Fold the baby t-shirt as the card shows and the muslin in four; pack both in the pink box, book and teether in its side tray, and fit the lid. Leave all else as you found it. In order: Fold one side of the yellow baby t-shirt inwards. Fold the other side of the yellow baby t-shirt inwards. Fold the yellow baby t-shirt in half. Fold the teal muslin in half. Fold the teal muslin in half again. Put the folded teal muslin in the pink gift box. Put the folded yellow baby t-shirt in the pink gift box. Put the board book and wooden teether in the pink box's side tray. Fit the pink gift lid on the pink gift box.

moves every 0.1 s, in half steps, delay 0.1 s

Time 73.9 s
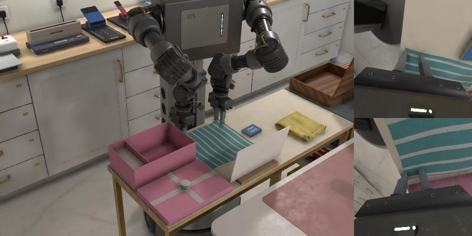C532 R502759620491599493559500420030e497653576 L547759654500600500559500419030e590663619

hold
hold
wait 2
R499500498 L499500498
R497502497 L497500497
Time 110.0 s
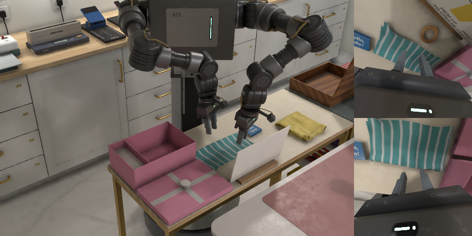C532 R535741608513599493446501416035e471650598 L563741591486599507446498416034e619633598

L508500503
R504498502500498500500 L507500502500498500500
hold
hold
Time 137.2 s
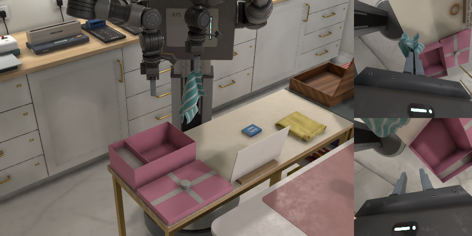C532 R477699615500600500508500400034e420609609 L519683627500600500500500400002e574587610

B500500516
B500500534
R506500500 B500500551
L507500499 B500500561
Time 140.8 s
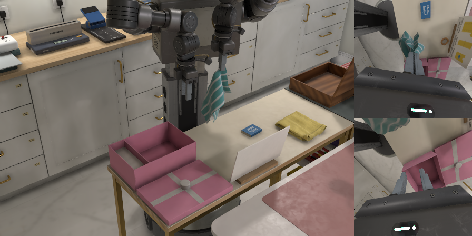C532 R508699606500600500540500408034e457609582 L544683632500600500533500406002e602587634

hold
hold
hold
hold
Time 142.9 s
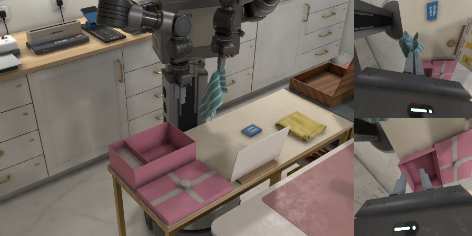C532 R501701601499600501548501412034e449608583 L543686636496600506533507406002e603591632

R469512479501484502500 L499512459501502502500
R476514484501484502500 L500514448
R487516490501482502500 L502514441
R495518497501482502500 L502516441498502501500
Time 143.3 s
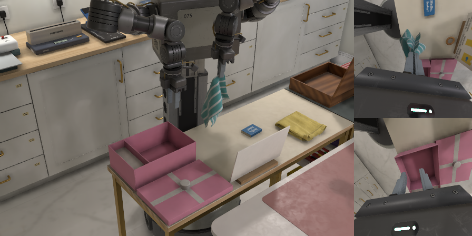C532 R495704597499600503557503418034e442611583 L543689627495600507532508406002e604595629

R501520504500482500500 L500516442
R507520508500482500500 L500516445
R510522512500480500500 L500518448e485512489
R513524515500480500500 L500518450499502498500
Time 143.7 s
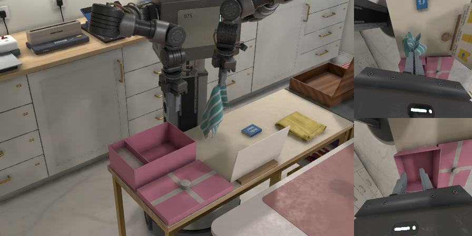C532 R496708598498600503567504426034e443614582 L543692615495600507531508405002e603599626

R514526517502482499500 L501518449
R514526520502482499500 L500518450497502500500
R516526518500482500500 L500520450497502500500
R517524520500482500500 L500522450
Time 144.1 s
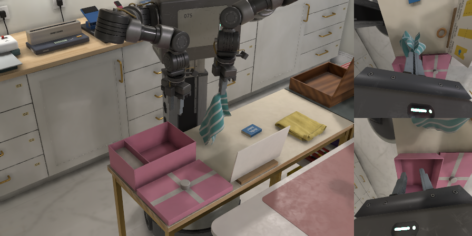C532 R499713601498600503576504436034e448618580 L543696605496600506530507405002e599601624

R517524520500480500500 L501522452500502500500
R517522520502480499500 L501524452497504500500
R516520518502482499500e533510498 L499526456497504500500
R516516518499482498500e531508497 L499528456497504500500
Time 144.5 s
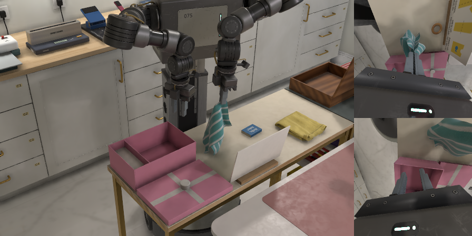C532 R502718605498600503585504447034e455622578 L543701595496600506527507404002e596606621

R516516518499482498500e531512497 L499530456497506500500
R517516520502482499500e530516498 L500532457496506498500
R517518520502482499500 L500534457496506498500
R517516520500480500500 L499536459499506498500
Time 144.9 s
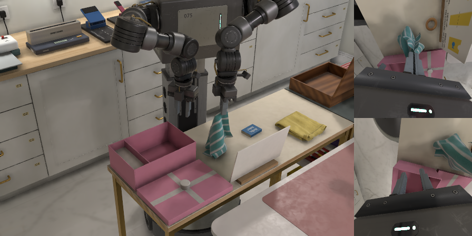C532 R506721609498600503591503458034e461624577 L543707586497600504524505403002e591611619

R518516521500480500500 L500538460499506498500
R520514520500482500500 L500536463497506500500
R518512521502482499500 L501536465496506498500
R518512521502482499500 L500536466496506498500
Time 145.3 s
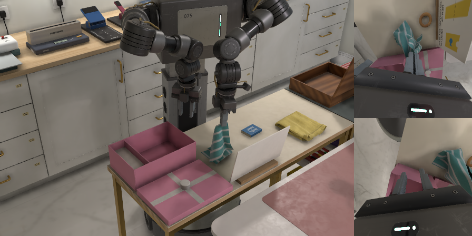C532 R509724613498600503595503470034e468627577 L542715578498600503520504402002e586617616

R517512520500484500500 L500536469496506498500e481538490
R514510517500486500500 L501532473496506498500e484538490
R513508515500486500500 L502530477497506500500e487540490
R513506515502488499500 L500526482499506498500e489536493
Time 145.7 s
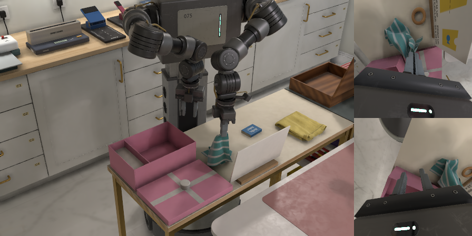C532 R512727616497600503598503481034e475630577 L542722572499600501515501401002e582624614

R512506514500490500500 L500524484499504498500
R509504511500492500500 L500520487499504498500
R508504509499492498500 L501518489497504500500
R507502508 L501514492
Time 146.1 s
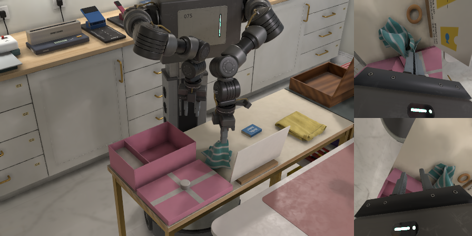C532 R515728619497600503599503488034e479631578 L542727569500600501512501401002e579631613

R504502505500496500500
R501500502
hold
L500500500
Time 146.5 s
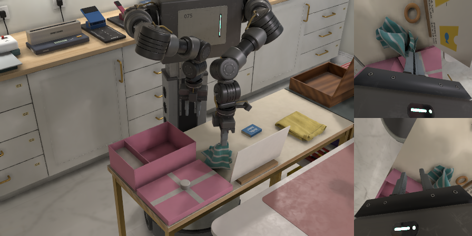C532 R515728620498600503600503491034e480632578 L543728568500600500511500401002e579632613

hold
hold
hold
hold
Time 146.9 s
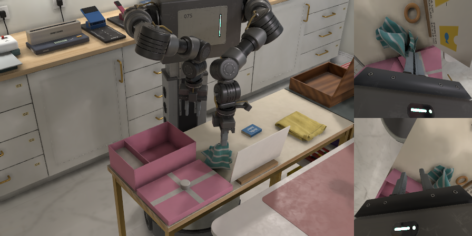C532 R515728620498600503600503491034e480632578 L543728568499600500511500401002e579632613

R499498498502502499540 L501486504502504499500
R496496495502504499540 L502472509502508499500
R493494492502504499540 L502460511500512500500
R493492492502504499540 L503454513500514500500
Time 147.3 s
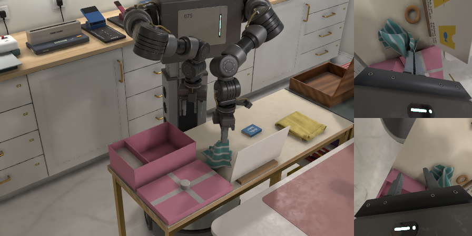C532 R515728619498600503599502489060e479632578 L543725569500600500508500400002e579630613

R494492490504506499528 L507448515500516500500
R492490488504508499500 L509444516500518500500
R490490488504508499500 L507442518500520500500
R490488488503508497500 L506444519502522499500
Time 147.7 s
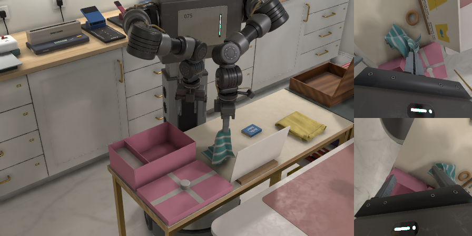C532 R513726617499600506599502484095e473631577 L544714572500600500496500400002e583621615

R488488486504508499500 L507452520502526499500
R487486485504510499500 L506460519500528497500
R487484482506510498500 L507464520499530498500
R487484482506512498500 L507464520499532498500
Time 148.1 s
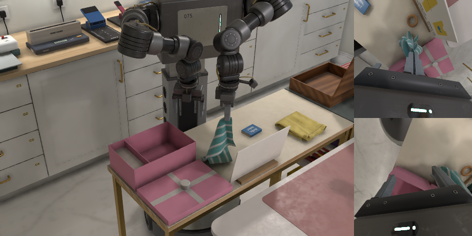C532 R511723614501600509598501478095e466629576 L545705576501600500478500402002e586612618

R489482481506512498500 L507466520499534498500
R489482481506514498500 L508466522500536497500
R490482482507514496500 L508468522500538497500
R489480484507514496500 L508470522497538497500
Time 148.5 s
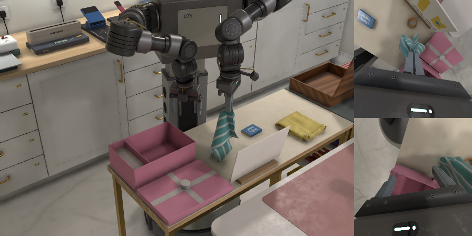C532 R508720610504599513595500470095e456627577 L547698580502600498455500411002e588605621

R491480484507514496500 L507472520497538497500
R494480484507514496500 L506474519499538498500
R495480485507512496500 L506478519499540498500
R495480485509512495500 L507478518499540498500
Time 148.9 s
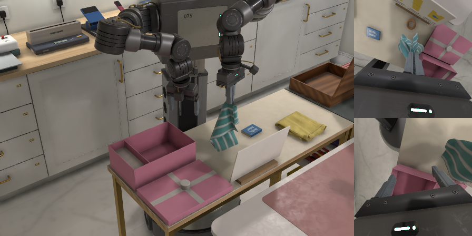C532 R507716607508598518592499461095e447626578 L548692584503600496433499426002e590598625

R494480487509512495500e460488508 L508480519497540497500
R494480487509512495500e462490508 L507482518499540496500
R495478488508512493500 L506484519499538496500
R497480487509512495500 L507486518499538498500
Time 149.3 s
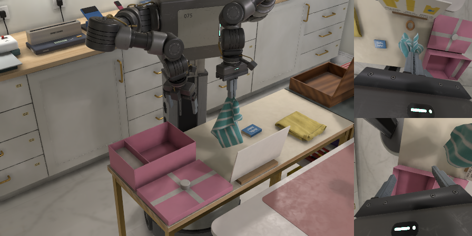C532 R506712604513596523588499453095e439625579 L550689588504600494415500448002e592593628

R497480487509512495500 L507486518497540500500
R498480489509512495500 L507486515497540500500
R499478490509512495500 L507488518497538503500
R498478489509514495500 L507488518497538503500
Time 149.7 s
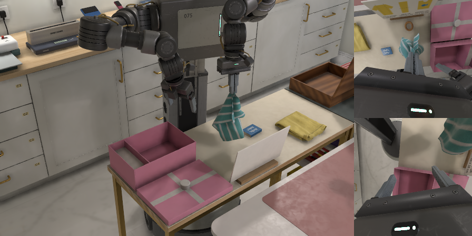C532 R505708601519594527584499446095e433625581 L551686591502600491404500473002e595589631

R498480489508514493500 L507488518497538503500e521480521
R499482490508512493500 L506488516497540503500
R499480490509512495500 L506488516497540503500
R502480490509512495500 L506488516497540503500
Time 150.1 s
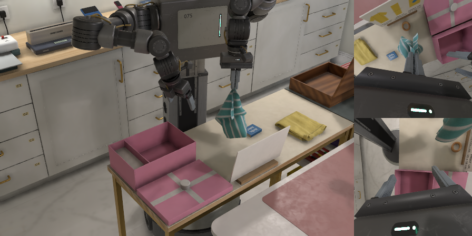C532 R505704599526592531579498438095e427625583 L552684594497599488400498501002e600585635

R505482490509512495500 L509490516497538503500
R505482490509512495500 L509490516497538503500
R506482492509512492500 L507488515496538501500
R508482491508512491500 L506490516496540501500
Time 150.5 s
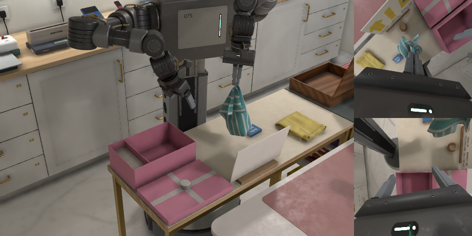C532 R505700597532589534573500432095e423626585 L554682598493599488404496527002e605583638

R508484493506512492500 L505490515497540503500
R510482494506512492500 L506492516497540503500
R513484494506514492500 L507492515497540503500e523492517
R515484493506512492500 L507492515497540503500e520492517
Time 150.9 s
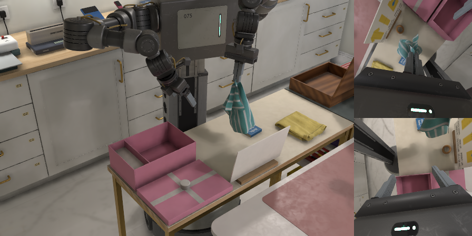C532 R507696595540585535567499426095e419627586 L555680601488598488415496553002e610582641

R516484494506512492500 L506492513497538503500e521494516
R517484496506512492500 L505492515497538503500e523496512
R519484494506512492500 L506494513497538503500e522498510
R520484496506512492500 L505494512497538503500e520498512
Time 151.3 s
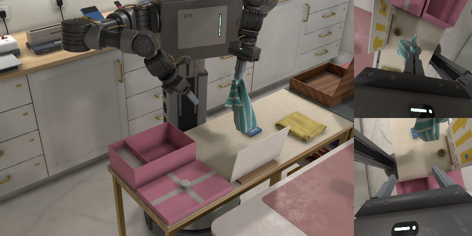C532 R510693594548581535560499420095e416629587 L556678603483598489433496574002e614581644

R520486496506512492500 L506496510497536503500
R519488497506510492500 L505496512497532503500
R517490498505510493500 L505496512497530503500
R517490498505508493500 L503498510497528503500
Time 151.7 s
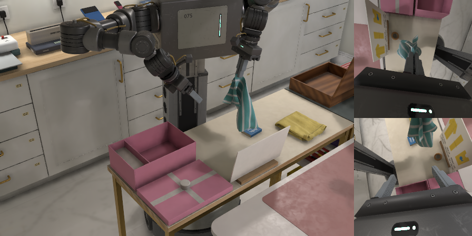C532 R514690593554577534554499416095e415630587 L557677606479597492453497588002e618581646

R517490498505508493500 L504498507498526501500
R517490498503508495500 L504498507498524501500
R516492500503508495500 L504498505497522500500
R513492500503506495500 L502500506497520500500
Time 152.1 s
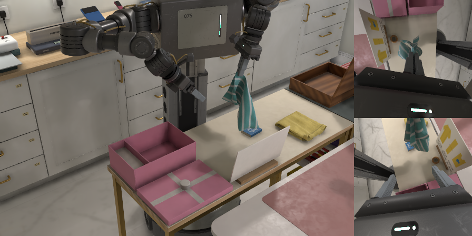C532 R518688593559574533549500413095e415632587 L558677607476597494470498595002e621581647

R511494498502506496500 L502500506498518501500
R510494499502504496500 L502500506498516501500
R510496499503504497500 L503498503498514501500
R508496501 L503498503498510501500
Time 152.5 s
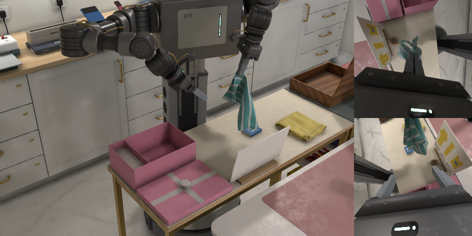C532 R520687593563571532546500411095e415633587 L559677608475597496482500598002e622582647

R506498500502502499500 L501500502500506500500
hold
hold
hold
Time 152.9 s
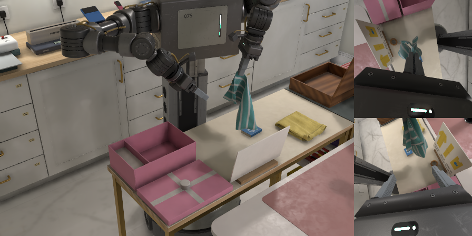C532 R521687593564570532544500410095e415634587 L559677608475597497486500599002e622582648

hold
hold
hold
hold
